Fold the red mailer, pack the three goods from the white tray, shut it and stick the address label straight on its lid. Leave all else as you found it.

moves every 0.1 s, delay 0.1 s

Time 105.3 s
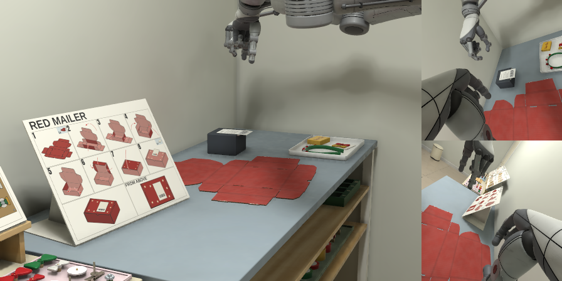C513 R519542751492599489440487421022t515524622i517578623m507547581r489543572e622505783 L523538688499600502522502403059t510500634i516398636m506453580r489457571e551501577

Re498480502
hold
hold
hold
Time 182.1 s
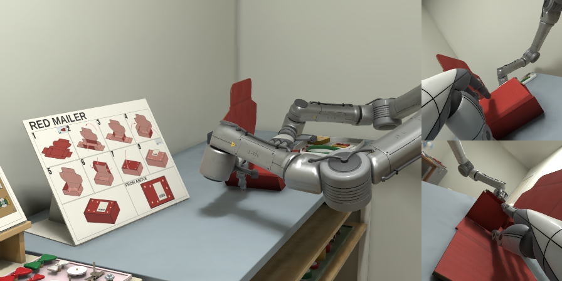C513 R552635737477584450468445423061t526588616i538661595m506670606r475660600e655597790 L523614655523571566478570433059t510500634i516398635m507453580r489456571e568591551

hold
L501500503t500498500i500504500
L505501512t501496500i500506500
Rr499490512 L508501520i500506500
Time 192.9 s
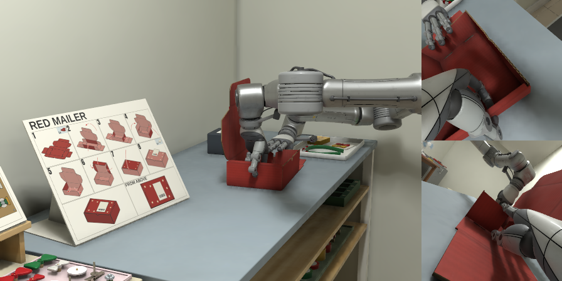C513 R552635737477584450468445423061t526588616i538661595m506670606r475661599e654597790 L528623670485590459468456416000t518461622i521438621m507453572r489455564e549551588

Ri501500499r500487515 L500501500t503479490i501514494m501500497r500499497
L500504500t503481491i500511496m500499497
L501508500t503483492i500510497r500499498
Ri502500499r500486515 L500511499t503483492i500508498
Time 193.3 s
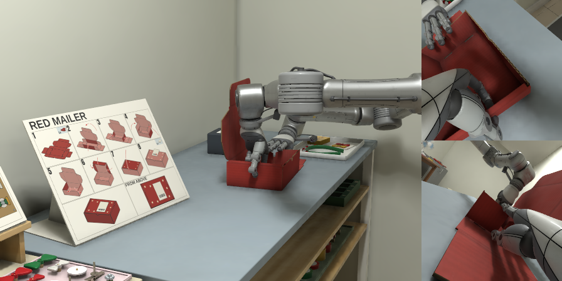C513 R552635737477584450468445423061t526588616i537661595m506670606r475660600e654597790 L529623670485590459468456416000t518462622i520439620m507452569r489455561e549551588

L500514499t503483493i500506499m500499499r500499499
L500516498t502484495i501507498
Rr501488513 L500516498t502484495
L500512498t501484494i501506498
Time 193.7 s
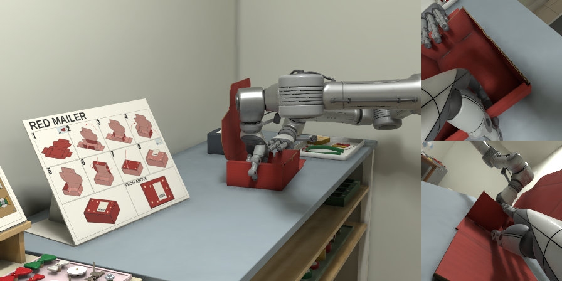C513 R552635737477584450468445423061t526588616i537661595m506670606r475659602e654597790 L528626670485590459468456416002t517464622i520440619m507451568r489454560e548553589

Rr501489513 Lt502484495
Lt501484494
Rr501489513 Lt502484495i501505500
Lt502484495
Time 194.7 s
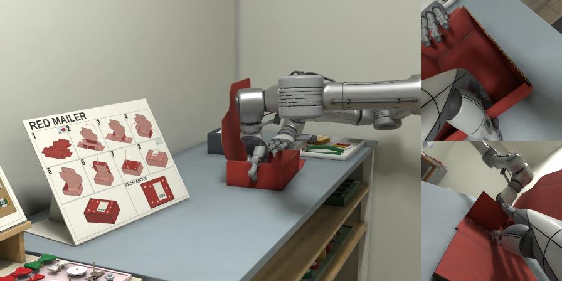C513 R552635737477584450467445423061t526588616i538661595m506670606r476661600e654597790 L528626670485590458469456416005t517467622i520440618m507451568r489454560e548553589

Ri502499499 Lt500500499i500498501
Ri501499499r500486515 L500501499501500499500t500501499i500497500
Ri501499499 L499499499
Ri501499499r500488513 L499496499i499498500
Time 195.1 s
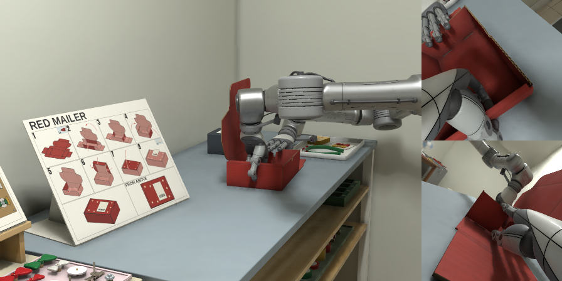C513 R552635737477584450468445423061t526588616i538661595m506670606r476659602e654597790 L528626671486590460469457415008t517468621i520437619m507451568r489454560e549554588

Ri501499499 L500493499
Rr500488513 L500492499
Ri501499500r500489513 L500495499
Ri501499500 L500498500
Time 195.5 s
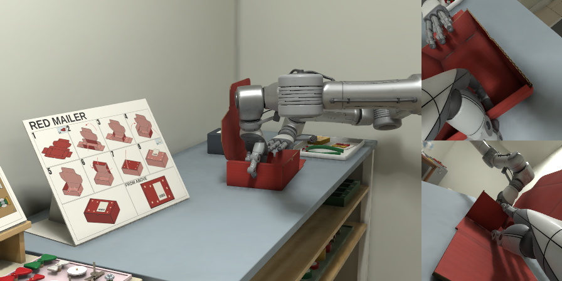C513 R552635737477584450468445423061t526588616i538661595m506670606r476659601e654597790 L528624671486590459469457415009t517468621i519435619m507451568r489454560e549552588

Ri501499500r500489513 Li501502499
Ri501499499
Ri501499499r500487515 Lt500500501
Lt500497500i499498503m500502512r500503511
L500500498t501488497i500506500m500502510r500502508
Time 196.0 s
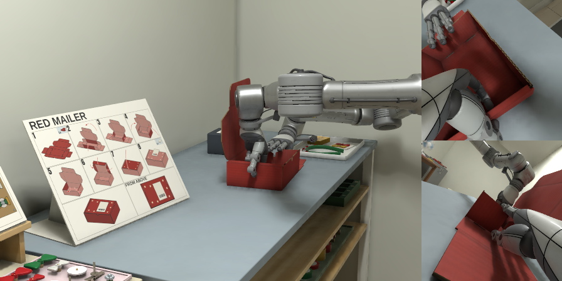C513 R552635737477584450468445423061t526588616i537661596m506670606r475661600e654597790 L528623671486590459469457415009t517468622i520435619m507451568r489454560e549552588

Rr500486515 L500500498499501500500t502480493i502514495m500501505r500501504
L501500498t501480492i503518491m500500497r500500497
Rr499486515 L502500500499501500500t501480492i503517491r500500497
Ri501500499 L501499499t501480493m500500497r500499497
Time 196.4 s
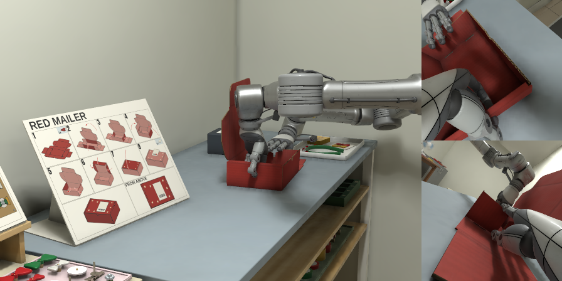C513 R552635737477584450468445423061t526588616i537661596m506670606r476659602e654597790 L528623670486590459468456416000t518463620i519438620m507454574r489456565e549552588

Rr499488513 L501499499499501501500t501480493m500500497r500499497
Lt501480493i503518491m500500497
Ri502500499 L501502499t501481492i502518490m500500497r500499497
L500506499t501481492m500499498e499501504
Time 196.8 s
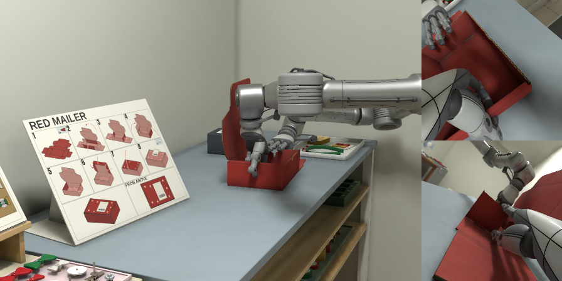C513 R552635737477584450468445423061t526588616i537661596m506670606r475659601e654597790 L529623670485590459468456416000t518462622i519438621m507453571r489455562e549552588

Rr500489513 L500509499t501480491m500499498
L501509498t501480492r500499499
Lt501480492i502517491m500499499
Ri503500498 Lt501479492
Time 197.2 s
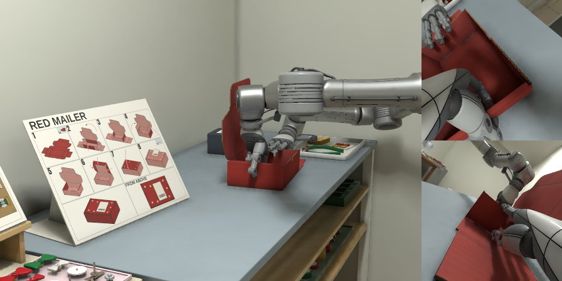C513 R552635737477584450468445423061t526588616i537661596m506670606r475661600e654597790 L528624670485590459468456416001t517463621i521440620m507452568r489454560e548552588

Ri503500498 Lt501479492i502516492
R501506499i503500498r500487515 Lt502479492i503515493
R501499497 Lt502478492
R500490495i502500498r500487515 Lt502478492
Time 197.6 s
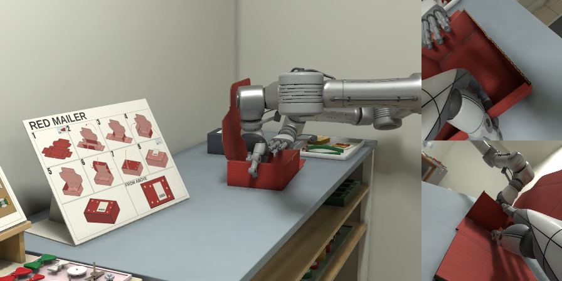C513 R552634737477584451467446423060t526588616i538660597m506670606r475659602e654597790 L529624671485590459468456416002t517464621i520441619m507452568r489453560e548552589

R501478494503502496500i502501497 Lt502478492
R502470492504505496500i499499500r501492508 Lt502478492
R505466485505511495500i498499502r501500500 L500506497t502478491
R507466478506517494500r500509490e513458519 Lt502478491
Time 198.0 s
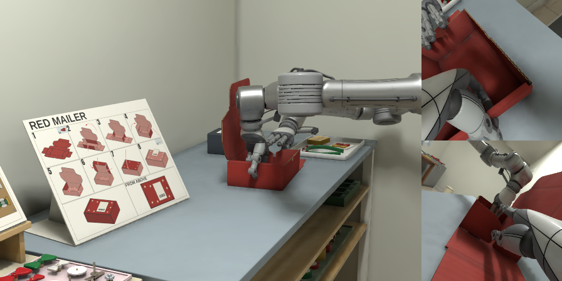C513 R553624733478587456459451423059t526588616i538657601m506670606r475648614e656588795 L529624671485590459467456416002t517464621i520441619m507452568r489453560e549552588

R509468474505520494500r500511487e511451518 Lt502478491
R509470474505520495500r500509490e507455513 Lt502478492
R510471473505520495500 Lt501478492
R510471471505520496500 Lt501478492
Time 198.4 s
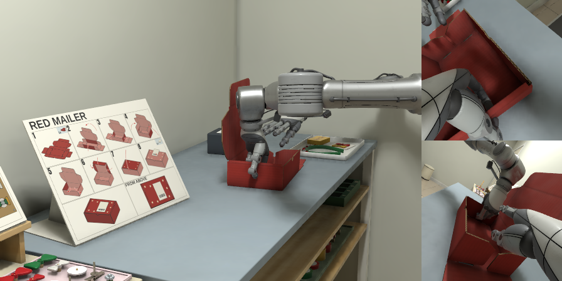C513 R556613725476592469437461433059t526588616i537658601m506670606r475659602e660571800 L529624671485590459468456416002t517464621i520441619m507452568r489453560e548552589

R509470470505520496500 Lt501478491
R508469470505522495500 Lt501478491
R508468470505523494500 Lt501478491
R508467469506524494500 Lt501478492
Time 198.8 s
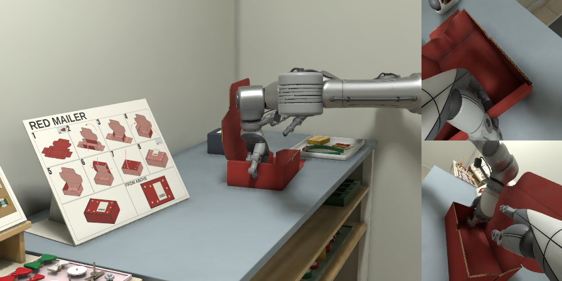C513 R560600713477596485415472456059t526588616i537658601m506670606r475660601e651577797 L529624671485590459468456416002t517464621i520441619m507452568r489453560e548552589

R506474476505519496500 Lt501478492
R503486487 Lt501478492
R501496496502502499500 Lt501478492
Lt501478492
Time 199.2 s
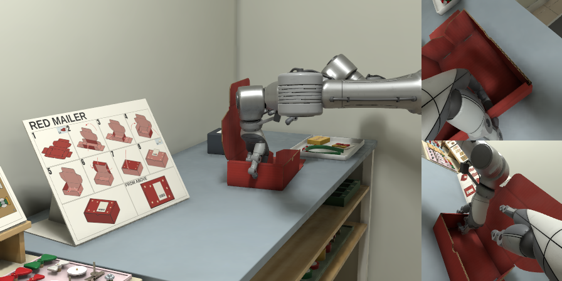C513 R562593707478597493407477471059t526588616i537658601m506670606r475660601e639576792 L529624671485590459468456416002t517464621i520441619m507452568r489453560e548552589

Lt501478491
Lt501478491
Rt499497502i498498502m500499501 Lt501478491
Rt495479513i492489513m499477520r501491510 Lt501478492
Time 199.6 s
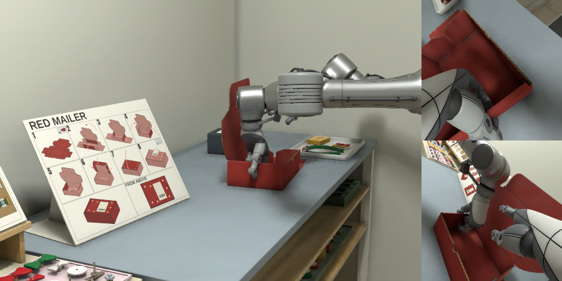C513 R562593707478597493407477470059t526588616i537657601m506669606r475660601e639576792 L529624671485590459468456416002t517464621i520441619m507452568r489453560e548552589

Rt489444522i486477523m498426529r505452529 Lt501478492
Rt486424518i484469524m499389497r511403514 Lt501478492
Rt487424505i488471517m501404458r512396466 Lt501478492
Rt492450497i493478510m504450450r509433443 Lt501478492
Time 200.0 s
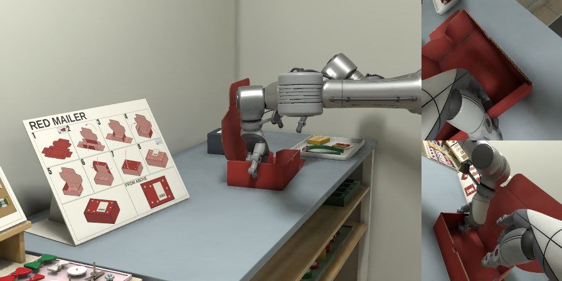C513 R562593707479597493407477470062t511507637i518618632m506551600r488550602e639576792 L529624671485590459468456416002t517464621i520441619m507452568r489453560e548552589

Rt496473495r503479454 Lt501478492
Rm500497491 Lt501478491
Rm500500494 Lt501478491
R499503488500504500500t500502500i499499500r500500499 Lt501478491
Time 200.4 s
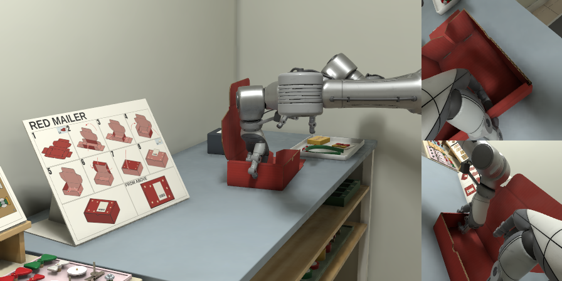C513 R562593707479597493407477470071t509490633i517608636m506546583r489543572e639576792 L529624671485590459468456416002t517464621i520441619m507452568r489453560e548552589

R497507468500511500500t501506501i499498500 Lt501478492
R495510450500516501500t501506501 Lt501478492
R494510444500517501500t501505500i500501499e437521445 Lt501478492
R495510445500517501500t500504500 Lt501478492
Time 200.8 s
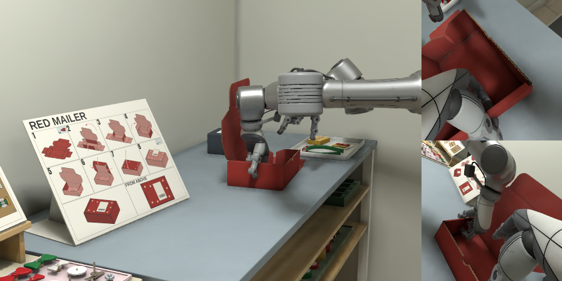C513 R560597691477597496403477488061t510497634i516602637m506547580r489543572e620584776 L529624671485590459468456416002t517464621i520441619m507452568r489453560e548552589

R495510449501516501500 Lt501478492
R493513455501514501500t500503500i500503499r500500499 Lt501478492
R489517462501510501500t500515501i500491501m501500497r500500497 Lt501478491
R485521470500505500500t500501500i500507498m501500500r500500499e485508468 Lt501478491
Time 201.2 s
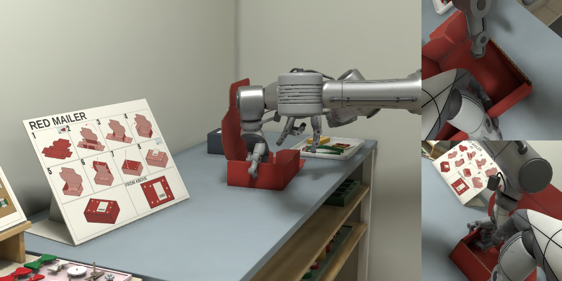C513 R556603672476597502403476508048t511506635i516594638m507547579r489544570e603590753 L529624671485590459467456416002t517464621i520441619m507452568r489453560e548552589

R483523476i500508498m500500501r500500501 Lt501478491
R486518484 Lt501478492
R493509492 Lt501478492
R498502498 Lt501478492
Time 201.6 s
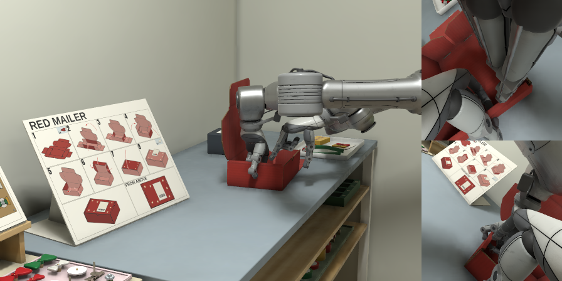C513 R551609666476597502403476509057t510501634i517601637m506547580r489543571e601592747 L529624671485590459467456416002t517464621i520441619m507452568r489453560e548552589

Lt501478492
Rt500508501i499500500m500500499r500500499 Lt501478491
Rt501523500i500485502m500500497r500500497 Lt501478491
Rt500499499i500507498m501500500r500499500 Lt500478492
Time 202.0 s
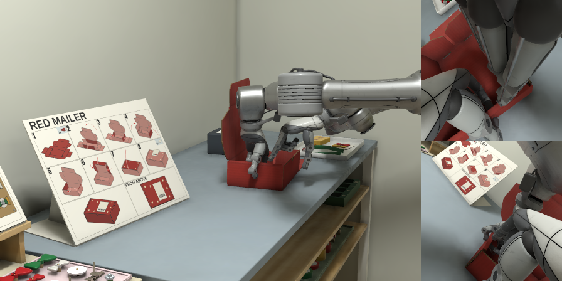C513 R551609666476597502403476508048t512508635i516598638m506547579r489544570e601592747 L529624671485590459468456416002t517464621i520441619m507452568r489453560e548552589

Rt499492499i500508498m500500501r500500501 Lt500478492
Lt500478492
R500504500i500506498 Lt500478491
R501509500i500504498 Lt500478491
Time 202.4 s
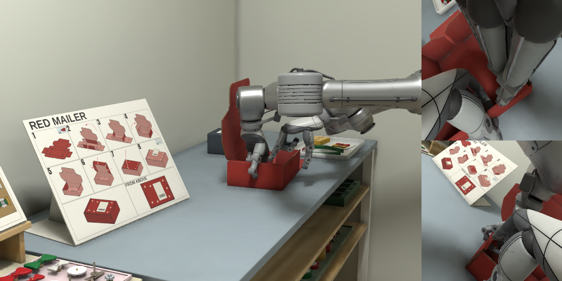C513 R551610666476597502403476508057t510501634i516601637m507547580r489543571e601592747 L529624671485590459468456416002t517464621i520441619m507452568r489453560e548552589

R501512500i500504498 Lt500478491
R500512500t500509500i500499500m500500499r500500499 Lt500478492
R500514501t501524500i501483502m500500497r500500497 Lt500478492
R500516502t502537497i501468501m500500496 Lt500478492
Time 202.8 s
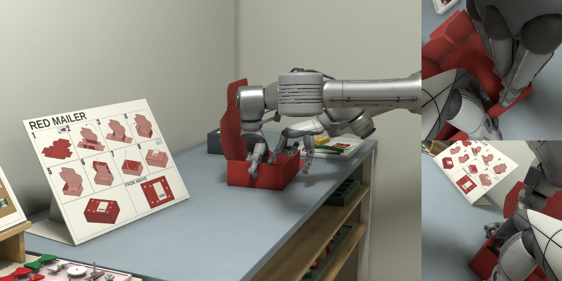C513 R551613666473596501404473508044t513514635i517603637m507547578r489544570e602595747 L529624671484590459468456416002t517464621i520441619m507452568r489453560e548552589

R499516502t501527497i501468500r500500497 Lt500478492
Rt497479500i500501498m500500503r500500502 Lt500478492i503515492
R501515501i500504496r500500503 Lt500478492
Ri501502496 Lt500478492
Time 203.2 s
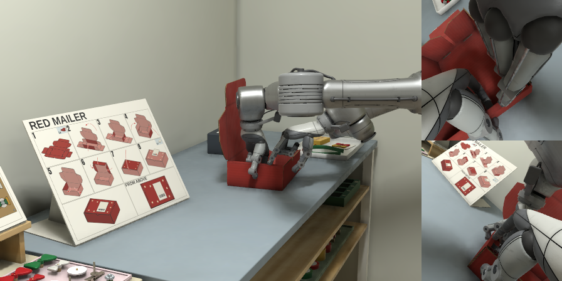C513 R552614666471596502405471508050t512510635i516606634m507547579r489543570e603596748 L529624671485590459468456416002t517464621i520440620m507452568r489453560e548552589

R499507502t500498497i501498500 Lt499483494i502512494
R499488503t502507496i501492502e494488500 L499503498499499500500t500494498i501504498
R502468506t502509495i500488503e490479502 L499501499499498500500t500501500i500500501
R512462519t502508494i500487500e498480514 L499500499i500499501
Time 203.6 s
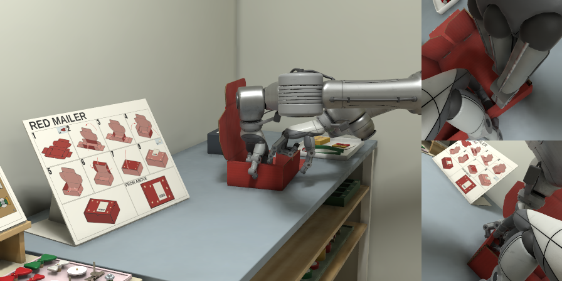C513 R552609667475597502404475508048t512510631i516601635m507547580r489543571e601592748 L528625671485590458468456416003t517466621i520441619m507452568r489453560e548552589

R523469533500499498500t502508492i500488495 L500498499500499500500i500498501
R523480545501495499500t502510493i500489492 Lt500501500i500498500
R516488551501490498500t502509495i500490490 L502498501t500503500i500497500
R506496556501484498500t500501498i500490493e554486568 L502498501501500500500t499508500i498491501m500501503r500501503
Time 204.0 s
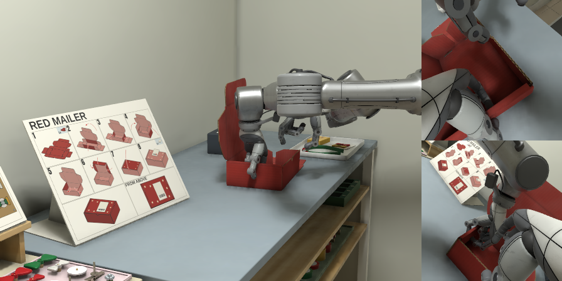C513 R559600684476597501403476501029t515521623i516585627m507547580r489544571e610588765 L528624670486590458469456416006t517467622i520438620m507452568r489453560e548552589

R500500559501480497500t500499499i500496496 L501495501502500499500t498510500i497487502m500501507r500501505
R497502559501478497500t500502500i500497499 L501482500508500497500t498512500i497485502m500502508r500501506
R496502559500477498500t500499500i500498500 L500468499514500495500t498511504i498486504m500501508r500501506
R495501558500477498500t500501500 L500462498517499494500t498511507i499487507m500500505r500501505
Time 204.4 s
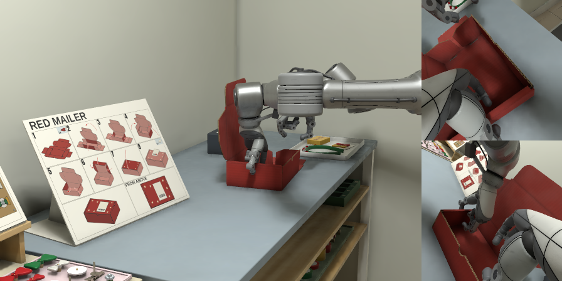C513 R558601707481598496406481472025t515521622i517579623m507547580r489544571e636578790 L528618671489594468468466412026t515480622i517421623m507454576r489455566e549550583

R495501558500478498500t500502500 L500464499516497494500t497514510i500489509m500499503r500502505
R494501559500478498500 L501472505513492496500t497513508i500489509m500499502e503494485
R494502560500478498500t500502500i500498500m500500499 L502481511510487498500t498511505i500489506
R494502561500478498500t500504499i501494499m500500497r500500498 L503489515507483499500t498511501i500489503
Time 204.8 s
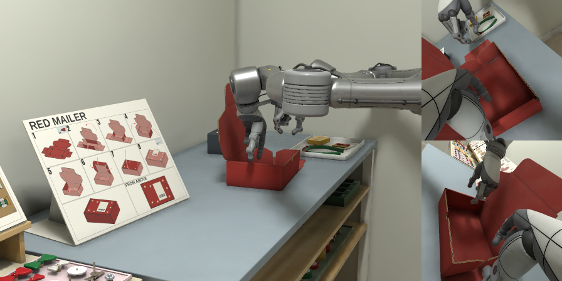C513 R556602731486599492419484443023t515523622i517577623m507547580r489544571e655562800 L529606674496599486476485404050t511495633i516405634m507453580r489457571e551548575

R495504560500479498500t500501500i500499500m501500500r500499500 L504493516506481499500t499506500
R498511550500483499500i500502500m500500501r500500501 L504495516506481500500t500502500
R503521539500488499500r500500501 L505495517506481500500
R505531526 L505498516506481500500
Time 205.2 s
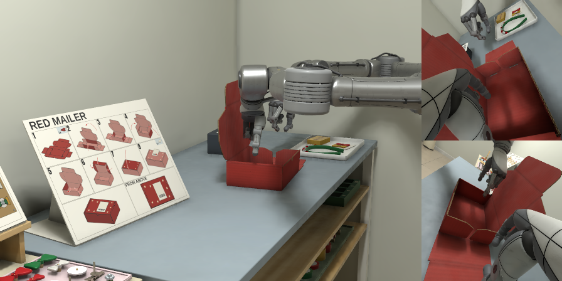C513 R555607752490599488435485425022t515524622i517577623m507547580r489543572e659559802 L530604682500600493503493400058t510500634i516398635m507453580r489457571e551548575

R505536517 L505503515505482500500
R504537509 L504512511504486500500
R503533504 L503522507503490501500
R501520501501500500500 L503532504502492501500
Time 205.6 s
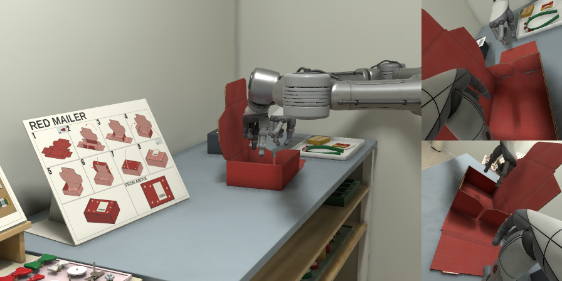C513 R557623758491599488436485424022t515524622i517578623m507547580r489543571e660566801 L532610688501600499525499403058t510500634i516398635m507453580r489457571e550553576

R501507499 L503538502502493501500
L503541502501493500500e501530505
L503539502501494500500
L502524501501496501500
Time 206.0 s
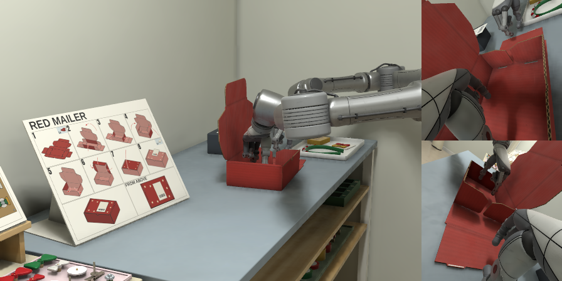C513 R557624758491599489436486424022t515524622i517578623m507547580r489543571e660567801 L533626689501600500534500406058t510500634i516398635m507453580r489457571e551564577

R500499499 L501509500
hold
hold
hold
hold
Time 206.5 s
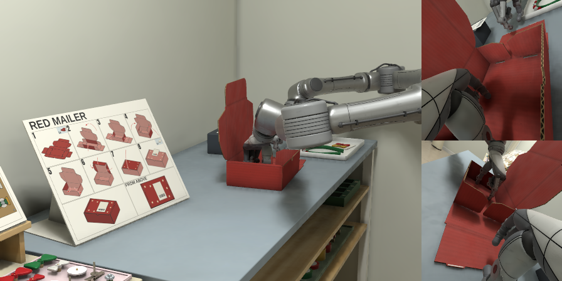C513 R557624758491599489436486424022t515524622i517578623m507547580r489543571e660567801 L532627689500600500534500406058t510500634i516398635m507453580r489457571e551567577

R501498499 L501499498
L501498498
R501498498
hold
hold
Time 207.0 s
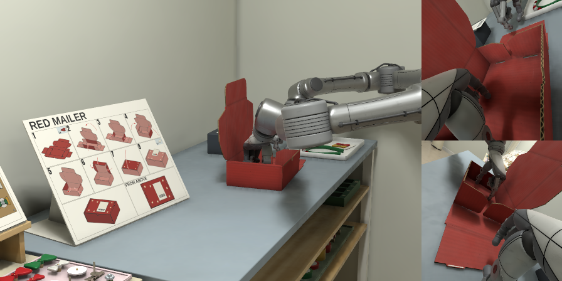C513 R557623757491599489436486424022t515524622i517578623m507547580r489543571e660567801 L533627689500600500534500406058t510500634i516398635m507453580r489457571e551567577

hold
L500501499
L500504499
L501506499
L501508498
L501511498
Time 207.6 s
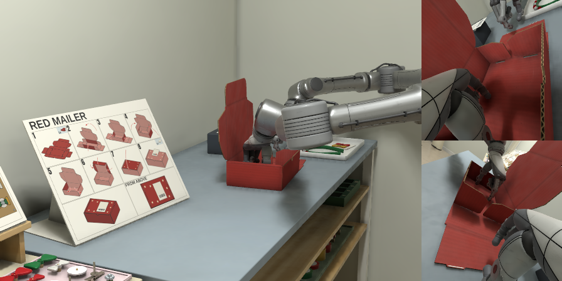C513 R557623757491599489436486424022t515524622i517578623m507547580r489543571e660567801 L532627689500600501534501406059t510500633i516399635m507453580r489457571e551567577

L501514498
L501515498t500499501
Lt500498501
Li500498501
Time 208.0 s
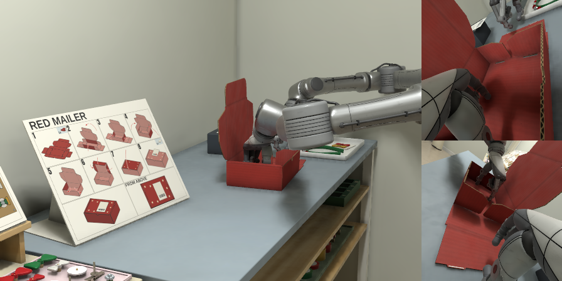C513 R557623757491599489436486424022t515524622i517578623m507547580r489543571e660567801 L532627689499600500534501406059t510501634i516400635m507453580r489457571e551568578

hold
Lt501497500i501497500
R499503500 L501517497t500498501
R499509500 L501519497t500494501i501503500m500500499r500500499
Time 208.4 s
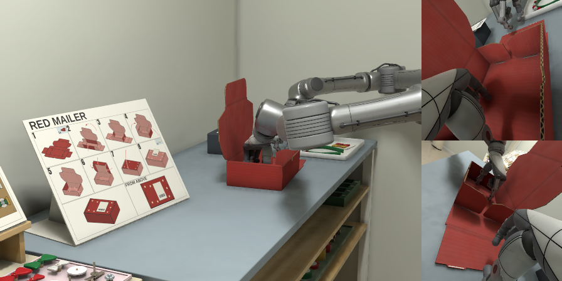C513 R557623757491599489436486424022t515524622i517578623m507547580r489543571e660567801 L532627689499600501534501406059t510501634i516400636m507453580r489457571e551568577

R499515500 L501519497t501487501i501510501m500500496r500500497
R498516500500499500500e495506498 L501520496t501488501i501509501
R498513500 Lt501489501i501508501m500500497r500500497
Lt501490501i501506501m500500497r500500497
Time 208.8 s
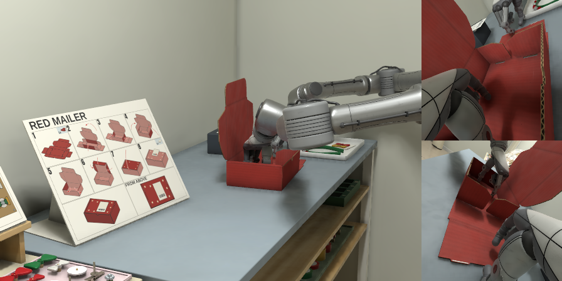C513 R557629758491599489437486424022t515524622i517578623m507547580r489543571e659569800 L532627689499600501534501406059t510502634i516401636m507453576r489457568e551568578

R499502498 Lt501492501i501504501m500500497r500500497
R498501495 Lt501493501i501503501m500500497r500500497
R497501492 Lt500494500m500500498r500499498
R496501491 Lt500494501i500502500
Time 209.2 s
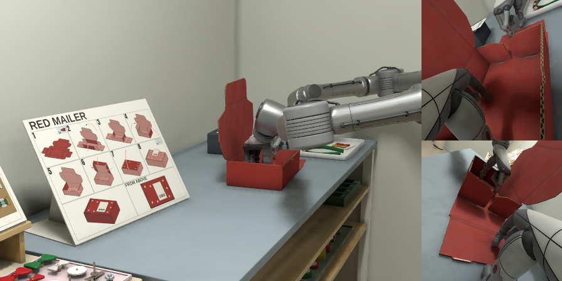C513 R556630757491599489437486424022t515524622i517578623m507547580r489543571e658570800 L532627689499600501534501406059t510502634i516400636m507453573r489457565e551568578

R497501493 Lt501493501i501503500r500499500
R498501495 Lm500500501
R499500496t500502501 Lt501494501i501501501r500500501
R499498497t501503501 Lt501495501m500500502r500500502
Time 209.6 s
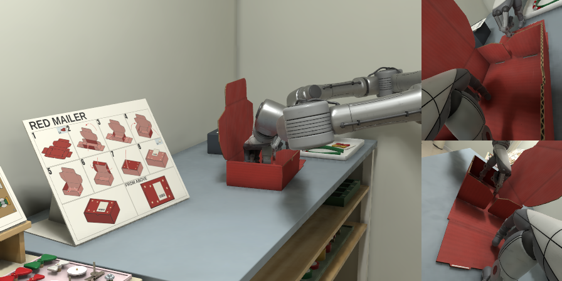C513 R555629755491599489437486424025t515521622i517578623m507547580r489543571e657570800 L532627689499600501534501406059t510502633i516400635m507453573r489456565e551568578

R499494497 Li501500501m500500502
R499491497t501505500 Lt501496501i501499500m500500503r500500503
R499488497t501506499 Lt501493501i501502500m500500502r500500501
R499486497t501507499 Lt501491501i501504500m500500499r500500499
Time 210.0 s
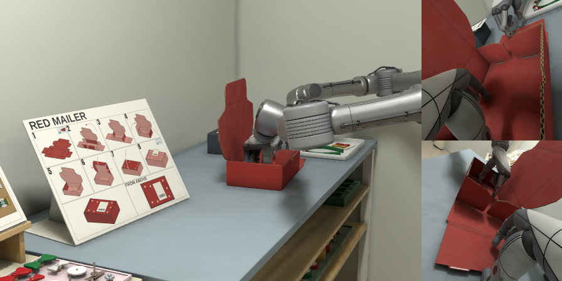C513 R555627755491599489437486424026t515520623i517578623m507547580r489543571e658569800 L532627689499600501534501406059t510502633i516401636m507453576r489456567e551568577

R498483496 Lt501491501m500500497
R497480494t502508498 Lt501493501i501503501r500500498
R497479492t502508498 Lt500494501i500502501m500500499
R496479490t502509498 Lt500495501i500501501m500500501r500500501
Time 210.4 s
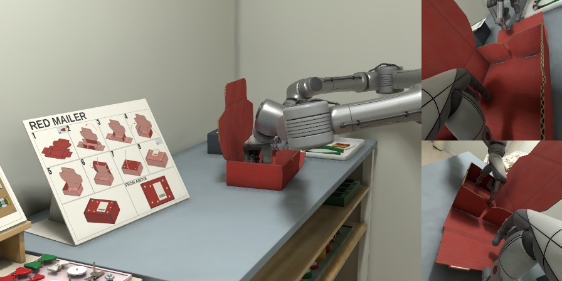C513 R555620754491599489437486424025t515521623i517578623m507547580r489543571e657565801 L532627689499600501534501406059t510502633i516400636m507453573r489456565e551568577

R495479486 Lm500500502
R493477483t502509498 Li501500500m500500502r500500502
R492476479 Lt500492501i501503500
R491476477 Lt500489501i501506500m500500498r500500498
